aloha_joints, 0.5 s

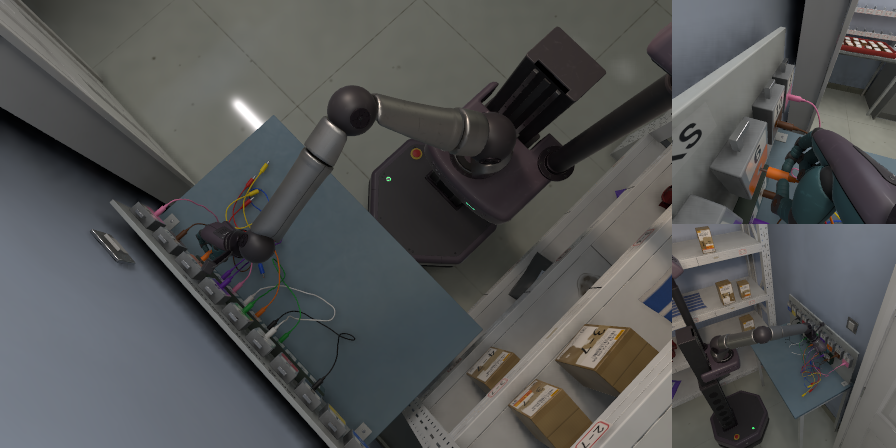R joints 44 65 53 69 85 -58 -47, 721 -269 198, 49 7 -87, -4 -99 -10, 2, tips 18 34 106, 19 57 108, 6 45 62, -10 43 56, -22 42 51. Torso joints 746. Base. Camera 570 37 1497, -10 -11 -99, -74 68 0
[0.771, 1.132, 0.925, 1.208, 1.485, -1.012, -0.820, 0.02, 0.018, 0.034, 0.106, 0.019, 0.057, 0.108, 0.006, 0.045, 0.062, -0.010, 0.043, 0.056, -0.022, 0.042, 0.051, 0.746, 0.000, 0.000, 0.000]

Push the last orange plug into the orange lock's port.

[0.758, 1.142, 0.925, 1.183, 1.488, -1.014, -0.832, 0.00, 0.020, 0.045, 0.101, 0.021, 0.048, 0.103, 0.006, 0.045, 0.062, -0.010, 0.042, 0.056, -0.021, 0.042, 0.051, 0.746, 0.000, 0.000, 0.000]
